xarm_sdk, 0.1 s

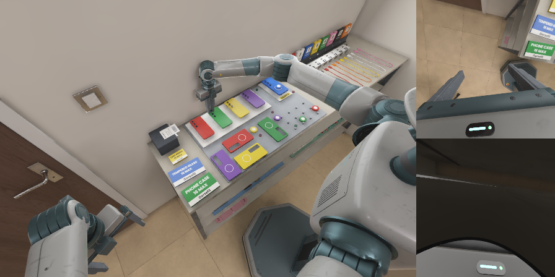R 743 -216 61, 0 0 -100, -34 -94 0, 15. L 541 482 252, 0 0 -100, 0 -100 0, 128. Base. Camera 270 375 866, 38 -43 -82, -81 -59 -6
right.set_servo_cartesian([743.2, -216.5, 60.8, 179.8, 0.0, -19.9])
right.set_gripper_position(97)
left.set_servo_cartesian([541.3, 482.0, 252.3, 179.9, 0.1, 0.0])
left.set_gripper_position(850)
base.move(0.0, 0.0, 0.0)

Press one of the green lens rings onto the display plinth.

right.set_servo_cartesian([743.2, -216.4, 47.9, 179.8, 0.0, -19.9])
right.set_gripper_position(44)
left.set_servo_cartesian([541.3, 481.9, 252.4, 180.0, 0.1, 0.0])
base.move(0.0, -0.1, 0.0)
